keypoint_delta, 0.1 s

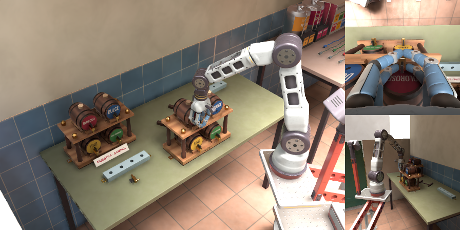R 139 1100 1307, 2 100 0, -77 2 -64, 0, tips 19 -5 146, 18 8 146, -18 14 146, -18 -15 147. Base. Camera 1329, 0 63 78, 100 0 0

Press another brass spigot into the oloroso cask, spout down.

R500501499502500502496500496t500502498i500496499m500495499r500506498 B500500500
